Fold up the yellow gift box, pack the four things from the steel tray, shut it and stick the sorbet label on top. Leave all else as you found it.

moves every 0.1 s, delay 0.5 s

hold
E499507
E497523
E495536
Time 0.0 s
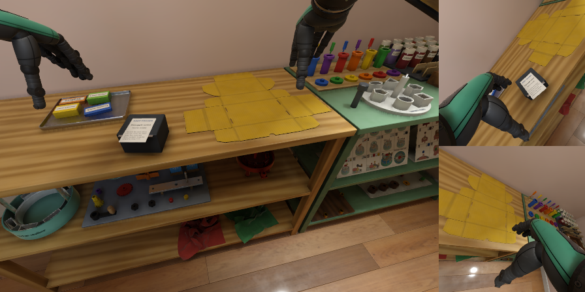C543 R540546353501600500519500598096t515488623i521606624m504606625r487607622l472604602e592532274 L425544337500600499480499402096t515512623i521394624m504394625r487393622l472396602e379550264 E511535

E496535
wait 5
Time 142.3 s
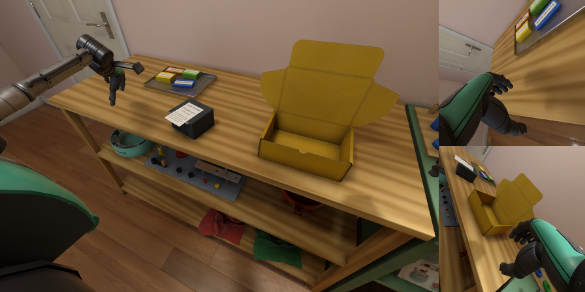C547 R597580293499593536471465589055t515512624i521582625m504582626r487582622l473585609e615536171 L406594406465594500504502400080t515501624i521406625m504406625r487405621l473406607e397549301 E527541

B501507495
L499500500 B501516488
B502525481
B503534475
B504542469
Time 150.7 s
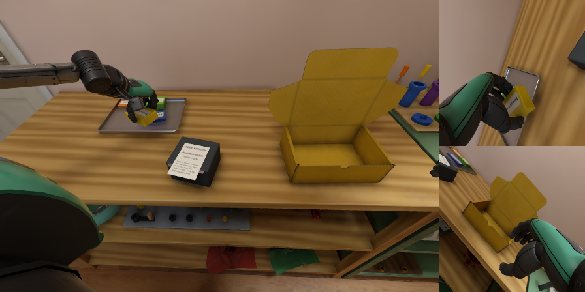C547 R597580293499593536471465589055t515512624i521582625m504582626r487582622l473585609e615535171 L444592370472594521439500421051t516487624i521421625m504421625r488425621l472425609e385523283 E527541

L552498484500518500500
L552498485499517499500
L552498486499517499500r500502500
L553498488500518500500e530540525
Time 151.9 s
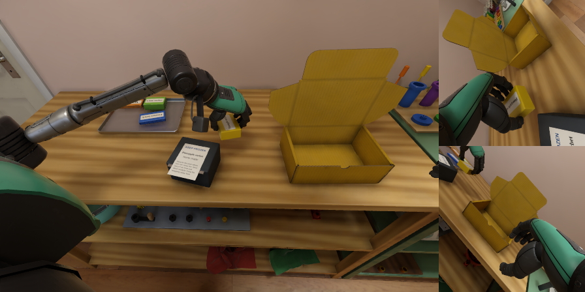C547 R597580293499593536471465589055t515512624i521582625m504582626r487582622l473585609e615535171 L509589351495594534401500485051t515487624i522421625m504420626r488425622l472425609e410562307 E527541

L554500493
L554500494
L554501495
L555501495
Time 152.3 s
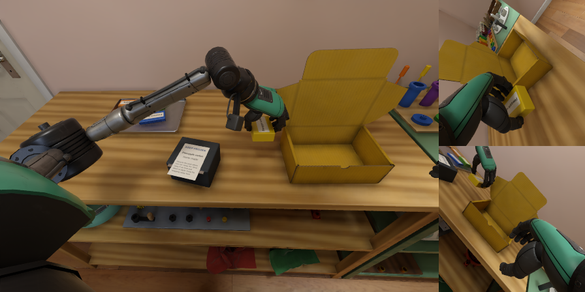C547 R597580293499593536471465589055t515512624i521582625m504582626r487582622l473585609e615535171 L531589347500594534400500502051t515487624i522421625m504421626r488425622l472425609e430568314 E527541

L555502496
L554502497
L554504498
L550505498
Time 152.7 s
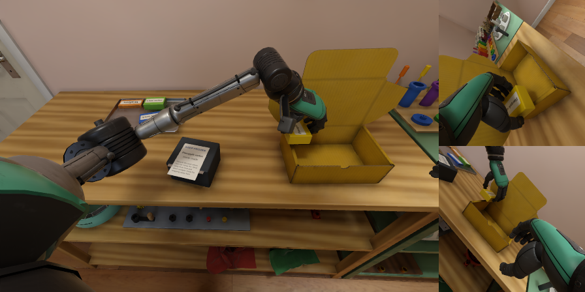C547 R597580293499593536471465589055t515512624i521582625m504582626r487582622l473585609e615535171 L554590345500594534400500502051t515487625i521421625m504421626r488425622l472425609e451570316 E527541

L532504499
hold
hold
hold
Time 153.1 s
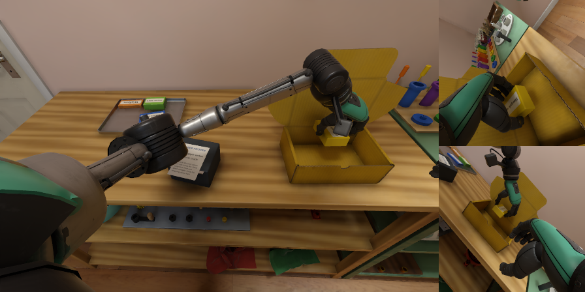C547 R597580293499593536471465589055t515512624i521582625m504582626r487582622l473585609e615535171 L577591343500594534400499502051t515487625i521421625m504421626r488425622l472425609e473566314 E527541

hold
L500500500500500500500
L500510500
L500527500e497508498
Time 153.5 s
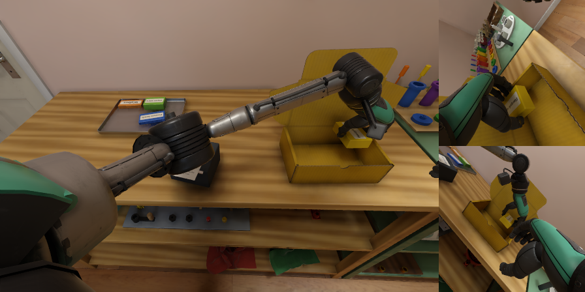C546 R597580293499593536471465589055t515512624i521582625m504582626r487582622l473585609e615535171 L585592343501594534400500502051t515487625i521421625m504421626r488425622l472425609e480564311 E527541

L499541500
L499545500
L499539500
L500528499
